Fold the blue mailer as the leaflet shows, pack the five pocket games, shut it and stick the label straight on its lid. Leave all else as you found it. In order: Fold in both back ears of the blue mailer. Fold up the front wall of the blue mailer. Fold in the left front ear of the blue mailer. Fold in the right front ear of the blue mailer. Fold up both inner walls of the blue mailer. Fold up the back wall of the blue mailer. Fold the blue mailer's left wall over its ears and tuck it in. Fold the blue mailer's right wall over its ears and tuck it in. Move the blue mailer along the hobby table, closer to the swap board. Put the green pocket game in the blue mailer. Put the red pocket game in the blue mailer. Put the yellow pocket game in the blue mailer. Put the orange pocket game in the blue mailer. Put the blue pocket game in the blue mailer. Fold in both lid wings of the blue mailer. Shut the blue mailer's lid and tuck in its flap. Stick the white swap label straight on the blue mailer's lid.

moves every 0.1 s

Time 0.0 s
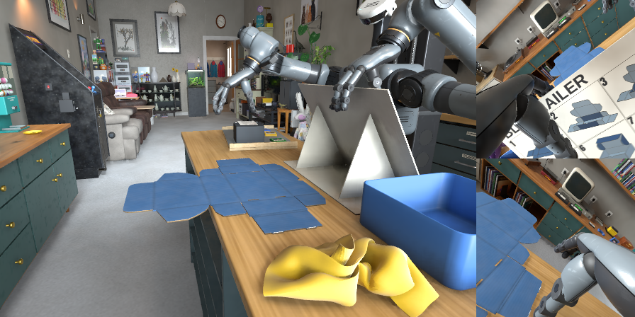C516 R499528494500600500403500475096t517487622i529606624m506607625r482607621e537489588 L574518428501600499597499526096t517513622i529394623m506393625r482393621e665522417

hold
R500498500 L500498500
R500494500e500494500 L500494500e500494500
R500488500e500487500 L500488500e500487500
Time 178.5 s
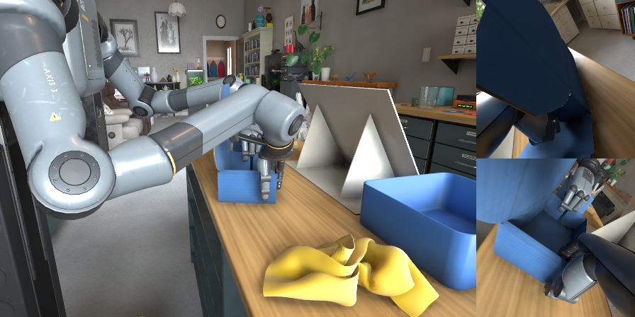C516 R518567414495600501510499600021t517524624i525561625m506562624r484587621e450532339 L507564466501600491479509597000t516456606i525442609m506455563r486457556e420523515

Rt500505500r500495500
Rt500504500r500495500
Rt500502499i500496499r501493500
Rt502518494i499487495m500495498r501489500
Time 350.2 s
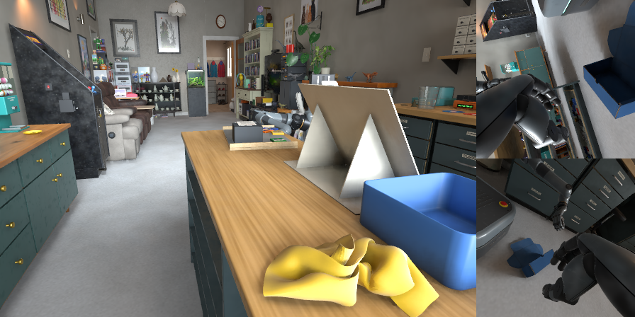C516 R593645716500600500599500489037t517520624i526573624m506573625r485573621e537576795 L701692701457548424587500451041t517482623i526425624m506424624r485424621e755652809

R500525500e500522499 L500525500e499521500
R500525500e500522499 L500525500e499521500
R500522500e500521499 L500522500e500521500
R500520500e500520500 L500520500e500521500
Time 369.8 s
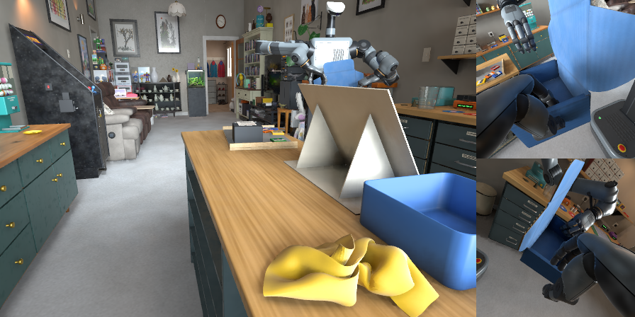C516 R621520711512599500599488499037t517520624i526573624m506573625r485573621e541459779 L687532711501593538600500497003t518466623i524446625m506446624r487446620e752507764

R538523496500498497500e513520477
R528533498e511520483
R516539499499500499500e509520489
R507531500
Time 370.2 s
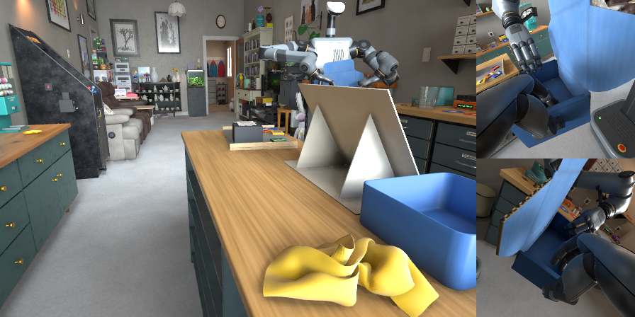C516 R634531710514599501599486501037t517520624i526573624m506573625r485573621e546468770 L687532711501593538600500497003t518466623i524446625m506446624r487446620e752507764

R502518501
R501508501
hold
hold
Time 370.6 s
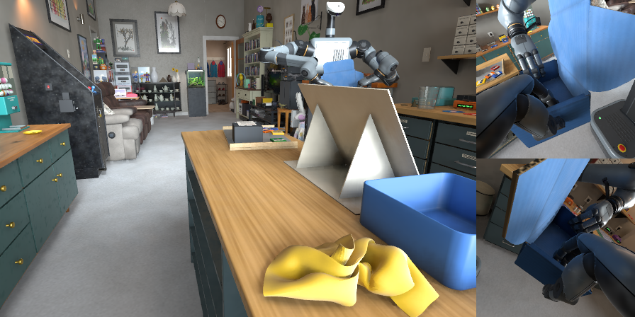C516 R635538710515599500599485501037t517520624i526573624m506573625r485573621e547470770 L687532711501593538600500497003t518466623i524446625m506446624r487446620e752507764

hold
Rt499503500i500498500m500497500r500498500
Rt499506500i500496500m500495500r500495500
Rm500495500
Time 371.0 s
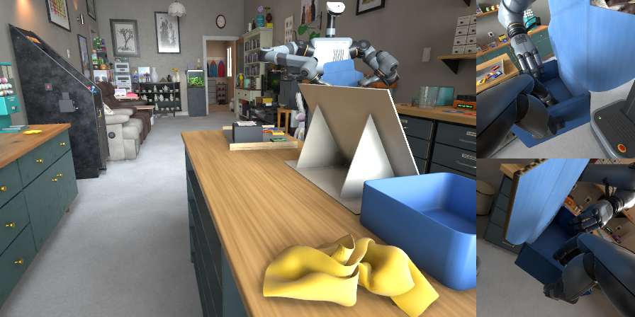C516 R635538710515599500599485501030t516524624i526571624m506569625r485570621e547470770 L687532711501593538600500497003t518466623i524446625m506446624r487446620e752507764

Rt500505500i500496500m500495500r500495500
Rt500505500i500496500m500495500r500495500
Ri500496500m500495500r500495500
Rt500505500i500496500m500495500r500495500
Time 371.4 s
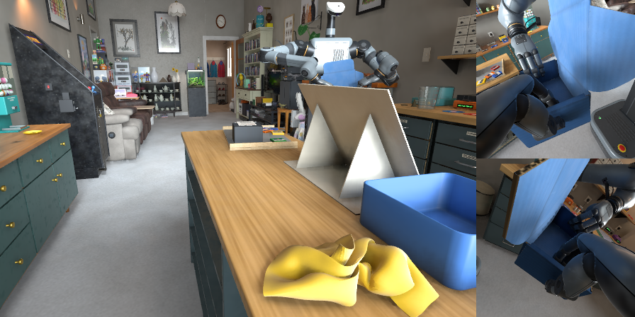C516 R635538710515599500599485501019t517529624i525566624m506564625r486564621e547470770 L687532711501593538600500497003t518466623i524446625m506446624r487446620e752507764

Rt500505500i500496500m500495500r500495500
Rt500505500i500496500m500495500r500495500 Lt505464482i498529483
Rt500505500i500496500m500495500r500495500
Rt500505500i500496500m500499500r500495500
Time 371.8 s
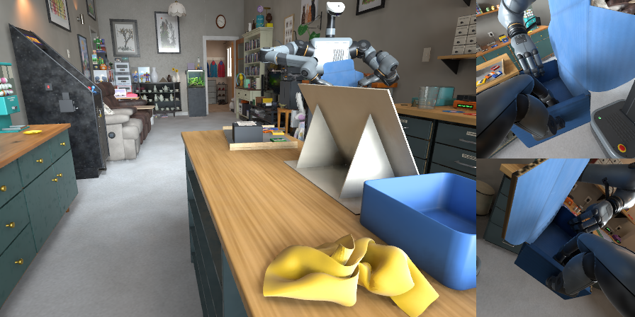C516 R635538710515599500599485501009t517535624i525561624m506559625r486558621e547470770 L687532711501593538600500497003t517466623i524446625m506446624r487446620e752507764

Rt500505499i500496500r500495500
Rt500500499i500496500r500500499
Rt500503499i500499500m500498499r500499499
Rt502518494i499492497m500494498r500497499
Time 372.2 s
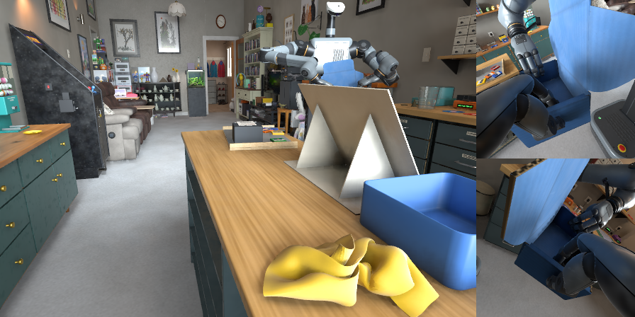C516 R635538710515599500599485501007t516536624i525559625m506559625r486558621e547470770 L687532711501593538600500497003t517466623i524446625m506446624r487446620e752507764

Rt504532486i499485493m500490496r500496499
Rt506540478i498479490m500487494r500494498
R499499500r501493497 L499500500
R494495501500500503500i498479490 L494500501
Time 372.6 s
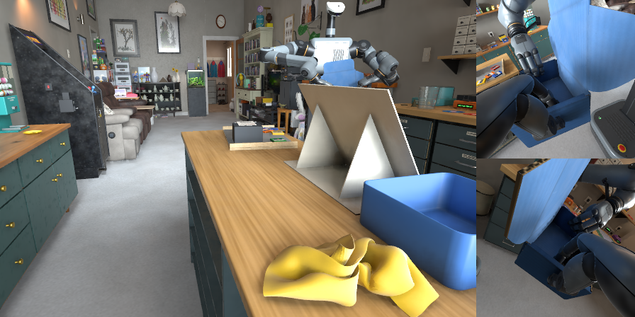C516 R634538710514599500599486501003t516539623i525558624m506558625r487557621e547470770 L687532711501593538600500497003t517466623i524446625m506446624r487446620e752507764

R488490503500501505500 L488500502
R485488503500501506500 L485499503
R485488503500500507500 L484499503
R486488503500500507500 L485500502
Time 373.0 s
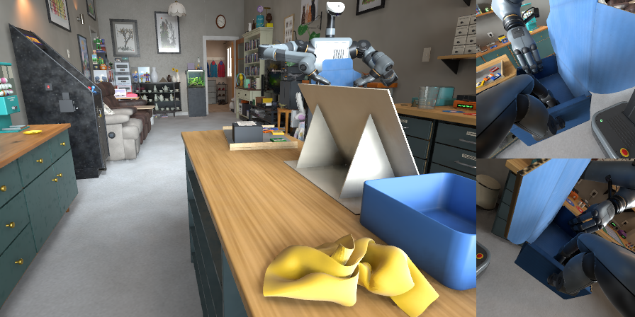C516 R628533711505600499600495500003t516539623i525558624m506558625r487557621e545465772 L680532712501593538600500497003t517466623i524447625m506446624r487446620e750508763

R487489503500501506500 L487500501
R492494502 L492500501
R497498501
hold
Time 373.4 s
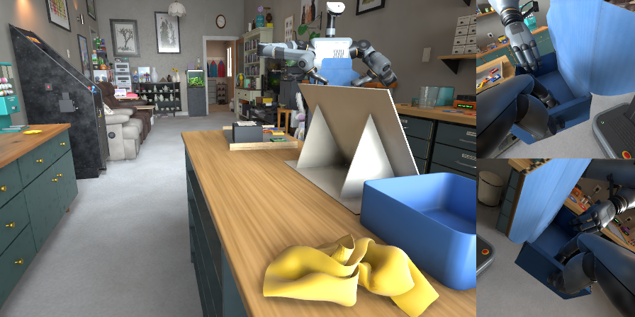C516 R625531712501600499600499500003t516539623i525558624m506558625r487557621e544462774 L677532712501593538600500497003t517466623i524447625m506446624r487446620e748508762

hold
hold
B500500496
B501500489
B502500479
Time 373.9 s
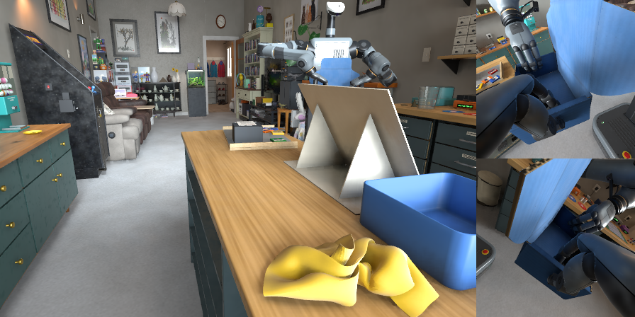C516 R623531712501600499600499498003t516539623i525558624m506558625r487557621e543462775 L675532712502593538600501495003t517466623i524447625m506446624r487446620e747508761

R498500500 B503500471
L498500500 B504500463
R498500500500501501500 B505500457
B505500450
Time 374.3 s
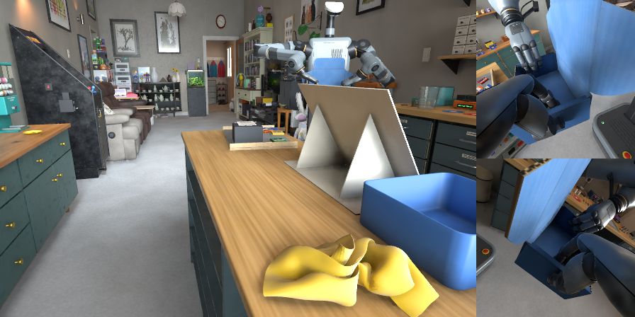C516 R611531715500600499599500488003t516539623i525558624m506558625r487557621e538462786 L663532709505593537599500485003t517466623i524447625m506446624r487446620e739508751

L500499500 B506500444
Rt508537479m500487493 B506500438
B507500433
B508499429
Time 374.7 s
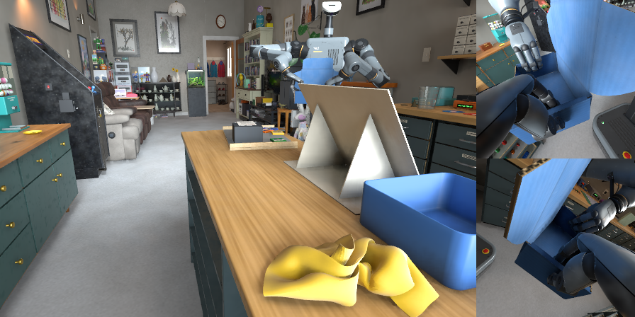C516 R588531726500600499594500467003t516539623i525558624m506558624r487557621e532462807 L638531709513593535593500465003t517466623i524447625m506446624r487446620e723508735

R499499501 B508499425
L499500500m500507497 B508499421
B508499419
B509499417
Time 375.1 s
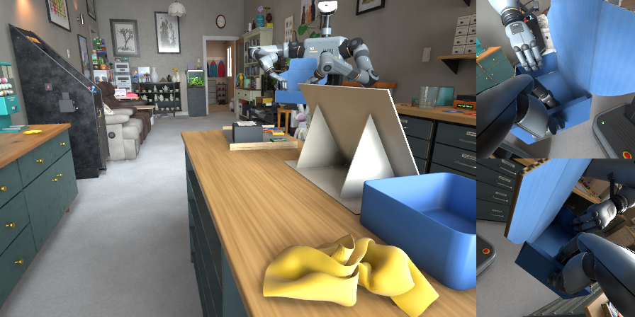C516 R565531743500600500584500445003t517539623i525558624m506558624r487557621e530462835 L609532715521593531582500443003t517466623i524447625m506446624r487446620e699508720

B509499417
B508499417
R500500500 B508499418
B509499420
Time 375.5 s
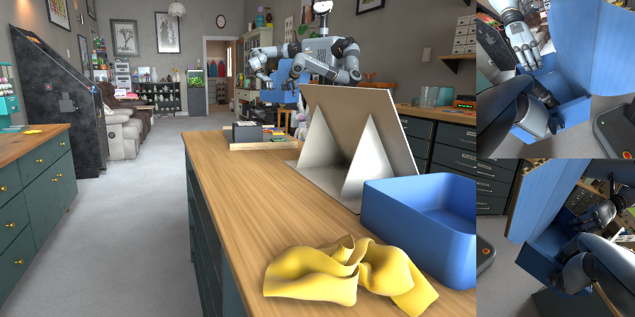C516 R546531767500600500568500426003t517539623i525558624m506558624r487557621e536462865 L582532728528593525565500424003t517466623i524447625m506446624r487446620e670508711

B508499423
B507499426
L501500500 B507499430
B507499435
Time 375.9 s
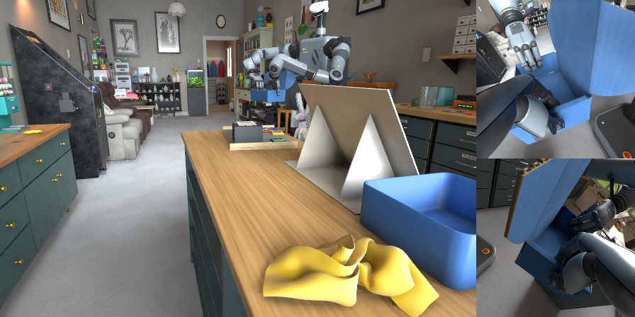C516 R536531788500600500552500414003t517539623i525558624m506558624r487557621e547462889 L563532743533593519549500413003t517466623i524447625m506446624r487446620e643508709

B507499440
L501500499 B506499446
B505499453
B504499460
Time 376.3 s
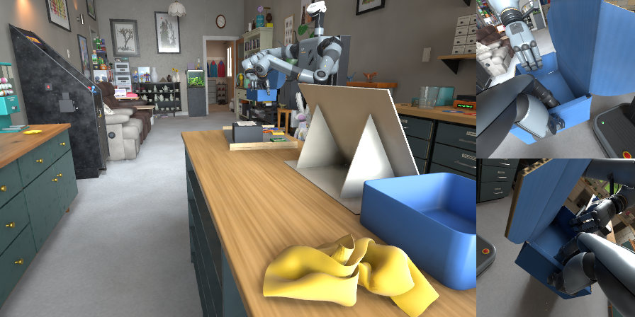C516 R530531809500600500535500406003t517539623i525558624m506558624r487557621e558462905 L549532760536593513533500405003t517466623i524447625m506446624r487446620e622508712

R501499499 B503500467
B502500475
L501500499 B502500482
R500500499 L501500498 B501500490
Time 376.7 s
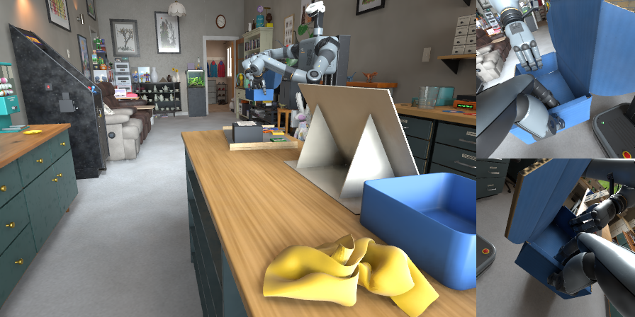C516 R529531817499600500528500404003t517539623i525558624m506558624r487557621e564462912 L544532767536593510526500403003t517466623i524447625m506446624r487446620e613508714

Lt507463482r500504498 B501500497
B503500500
R500499500 B507500501
B512500501
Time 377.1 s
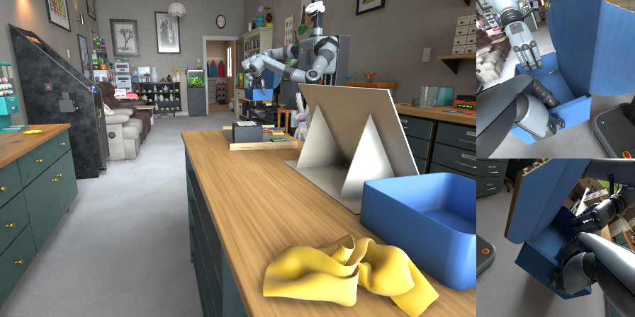C516 R527531817499600500528500404003t517539623i525558624m506558624r487557621e564462912 L543531767536593510526500403004t517466623i524447625m506446624r487445620e611508714

B516500501
B521500501
B525500501
B529500502
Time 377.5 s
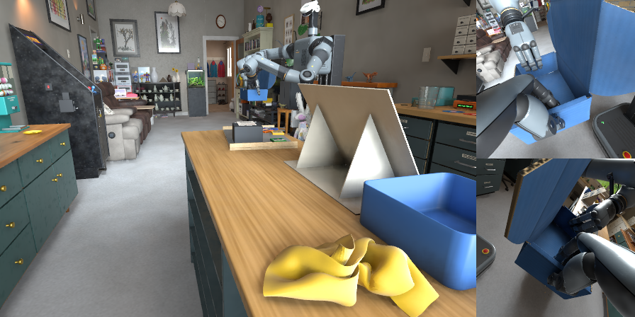C516 R518531815499600500528500404003t517539623i525558624m506558624r487557621e555462910 L533532764536593510525500403004t517466623i524447625m506446624r487445620e602508712

B532500502
B536500502
B540500502
B544500501
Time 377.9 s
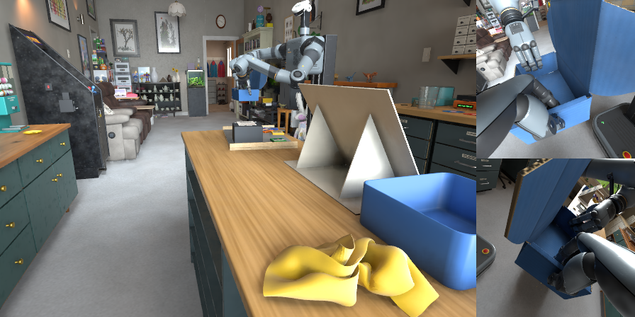C516 R502531810499600500528500404003t517539623i525558624m506558624r487557621e540462906 L517531760536593510526500403004t517466623i524447625m506446624r487445620e587508708

B547500501
B550500500
B553500500
B556500500
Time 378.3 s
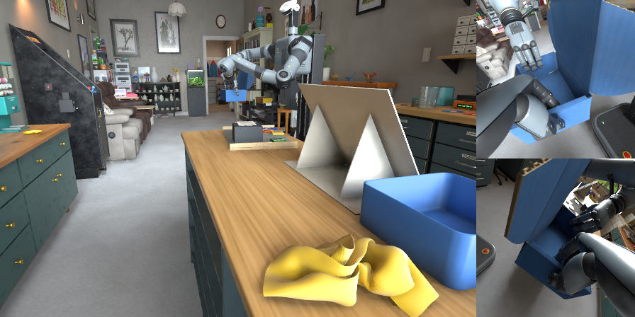C516 R480531804499600500528500404003t517539623i525558624m506558624r487557621e519462901 L495532754536593510526500403004t517466623i524447625m506446624r487445620e566508702

B558500500
B561500500
Rt507537480m500486493 B563500500
B565500500
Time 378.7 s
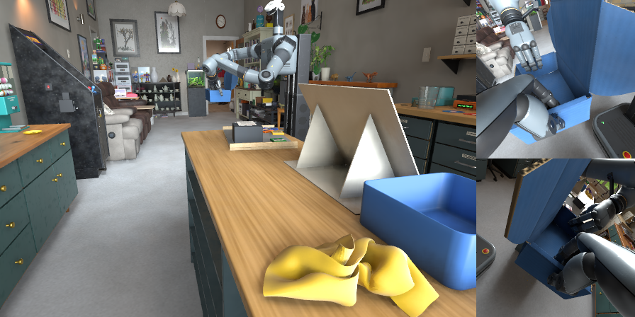C516 R454531797499600500528500404003t516539623i525558624m506558624r487557621e493462894 L469532747536593510526500403003t517466623i524447625m506446624r487445620e541508695

B567500500
B569500500
B570500500
B571500500
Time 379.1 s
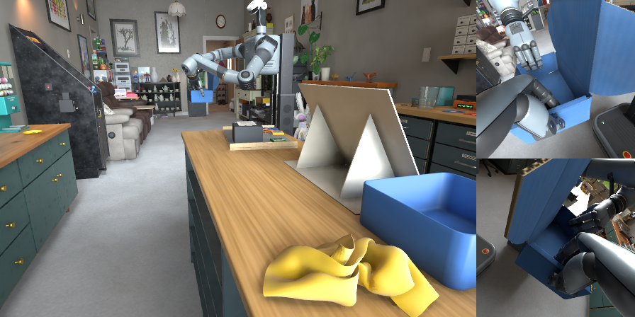C516 R424531790499600500528500404003t516539623i525558624m506558624r487557621e464462886 L440532739536593510526500403003t517466623i524447625m506446624r487445620e512508687

B572500500
B572500501
B572500501
B572500500
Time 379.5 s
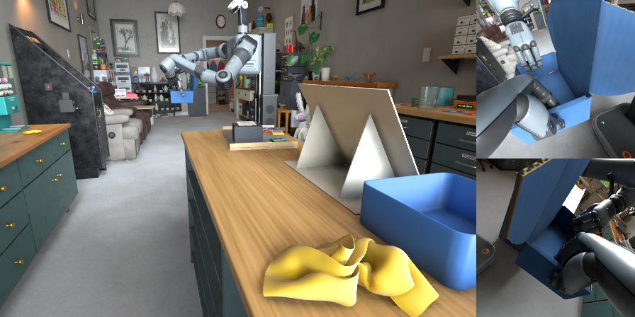C516 R394531781499600500529500404003t516539623i525558624m506558624r487557621e433462878 L409532731536593510526500403003t517466623i524447625m506446624r487445620e481508679

B572500500
B572500500
B572500500
B570500500
